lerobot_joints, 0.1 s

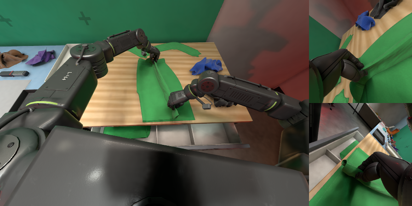R joints 66 46 -83 123 90 -58 -35, 351 -47 217, 0 0 -100, -25 97 0, 0, tips 11 31 105, 18 43 106, 5 43 106, -10 37 102, -24 40 92. L joints 79 18 -94 40 116 -49 -48, 683 107 198, 0 0 -100, -53 85 0, 0, tips 16 -28 104, 18 -40 105, 4 -37 105, -10 -38 103, -23 -40 92. Torso joints 667. Base. Head 10 62. Camera 118 11 688, 46 8 -89, 17 -98 0
{"right_j1.pos": 65.9, "right_j2.pos": 46.2, "right_j3.pos": -83.0, "right_j4.pos": 122.6, "right_j5.pos": 90.2, "right_j6.pos": -58.4, "right_j7.pos": -34.7, "right_grip.pos": 0, "right_thumb_x.pos": 11.2, "right_thumb_y.pos": 31.4, "right_thumb_z.pos": 104.9, "right_index_x.pos": 17.9, "right_index_y.pos": 42.5, "right_index_z.pos": 105.6, "right_middle_x.pos": 5.2, "right_middle_y.pos": 43.4, "right_middle_z.pos": 105.9, "right_ring_x.pos": -9.6, "right_ring_y.pos": 37.4, "right_ring_z.pos": 101.9, "right_little_x.pos": -23.6, "right_little_y.pos": 39.7, "right_little_z.pos": 92.1, "left_j1.pos": 79.4, "left_j2.pos": 18.2, "left_j3.pos": -94.1, "left_j4.pos": 40.4, "left_j5.pos": 116.3, "left_j6.pos": -49.1, "left_j7.pos": -48.0, "left_grip.pos": 0, "left_thumb_x.pos": 16.5, "left_thumb_y.pos": -27.8, "left_thumb_z.pos": 103.6, "left_index_x.pos": 18.0, "left_index_y.pos": -40.2, "left_index_z.pos": 104.9, "left_middle_x.pos": 3.6, "left_middle_y.pos": -37.5, "left_middle_z.pos": 104.9, "left_ring_x.pos": -10.4, "left_ring_y.pos": -37.6, "left_ring_z.pos": 102.6, "left_little_x.pos": -22.7, "left_little_y.pos": -39.9, "left_little_z.pos": 91.9, "t1.pos": 666.9, "forward.pos": 0.0, "left.pos": 0.0, "turn_left.pos": 0.0, "pan.pos": 10.0, "tilt.pos": 62.1}

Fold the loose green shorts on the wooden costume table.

{"right_j1.pos": 64.3, "right_j2.pos": 48.0, "right_j3.pos": -83.3, "right_j4.pos": 121.6, "right_j5.pos": 90.9, "right_j6.pos": -57.8, "right_j7.pos": -38.7, "right_grip.pos": 0, "right_thumb_x.pos": 18.9, "right_thumb_y.pos": 72.6, "right_thumb_z.pos": 78.4, "right_index_x.pos": 15.1, "right_index_y.pos": 18.8, "right_index_z.pos": 92.4, "right_middle_x.pos": 4.1, "right_middle_y.pos": 30.9, "right_middle_z.pos": 98.6, "right_ring_x.pos": -8.9, "right_ring_y.pos": 33.5, "right_ring_z.pos": 99.8, "right_little_x.pos": -23.5, "right_little_y.pos": 40.3, "right_little_z.pos": 92.1, "left_j1.pos": 78.6, "left_j2.pos": 16.3, "left_j3.pos": -93.7, "left_j4.pos": 37.7, "left_j5.pos": 116.3, "left_j6.pos": -48.9, "left_j7.pos": -48.6, "left_grip.pos": 0, "left_thumb_x.pos": 18.6, "left_thumb_y.pos": -63.3, "left_thumb_z.pos": 83.2, "left_index_x.pos": 14.0, "left_index_y.pos": -18.0, "left_index_z.pos": 91.7, "left_middle_x.pos": 4.7, "left_middle_y.pos": -26.9, "left_middle_z.pos": 98.2, "left_ring_x.pos": -10.4, "left_ring_y.pos": -38.5, "left_ring_z.pos": 102.5, "left_little_x.pos": -23.1, "left_little_y.pos": -40.6, "left_little_z.pos": 91.9, "t1.pos": 666.9, "forward.pos": 0.0, "left.pos": 0.0, "turn_left.pos": 0.0, "pan.pos": 10.0, "tilt.pos": 62.0}
